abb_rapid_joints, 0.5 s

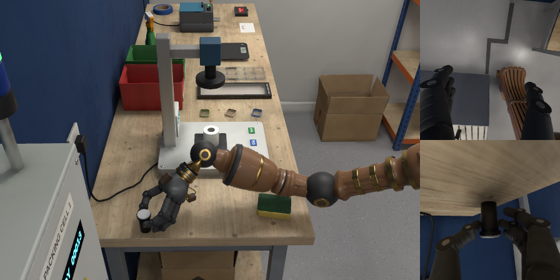R joints 47 17 61 50 -68 -135, 829 -287 944, 68 48 -56, -58 82 0, 29, tips 0 -25 144, 23 32 147, 0 22 146, -23 32 147. L joints -12 140 121 -49 56 -66, 435 370 1053, 0 0 -100, 0 -100 0, 126, tips 0 76 145, 23 -74 147, 0 -74 147, -23 -74 147. Torso joints 686. Camera 664 519 1824, -1 -79 -61, -100 1 0
T_ROB_R: MoveAbsJ [47.4,17.1,61.3,50.2,-67.9,-134.8], vmax, fine, tool0;
T_ROB_R: g_MoveTo 29.4;
T_ROB_R: Set_thumb [0.0,-24.9,144.5];
T_ROB_R: Set_index [23.0,32.2,146.5];
T_ROB_R: Set_middle [0.0,22.2,145.7];
T_ROB_R: Set_ring [-23.0,32.2,146.5];
T_ROB_L: MoveAbsJ [-11.6,140.1,121.2,-49.4,55.9,-66.4], vmax, fine, tool0;
T_ROB_L: g_MoveTo 126.1;
T_ROB_L: Set_thumb [0.0,75.8,144.9];
T_ROB_L: Set_index [23.0,-74.1,146.5];
T_ROB_L: Set_middle [0.0,-74.1,146.5];
T_ROB_L: Set_ring [-23.0,-74.1,146.5];
Set_torso [685.9];

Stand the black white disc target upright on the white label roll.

T_ROB_R: MoveAbsJ [47.4,17.1,61.2,50.2,-67.9,-134.8], vmax, fine, tool0;
T_ROB_R: g_MoveTo 11.4;
T_ROB_R: Set_thumb [0.0,-15.5,144.5];
T_ROB_R: Set_index [23.0,32.8,146.8];
T_ROB_R: Set_middle [0.0,8.8,141.9];
T_ROB_R: Set_ring [-23.0,32.8,146.8];
T_ROB_L: MoveAbsJ [-11.6,140.2,121.1,-49.3,55.9,-66.4], vmax, fine, tool0;
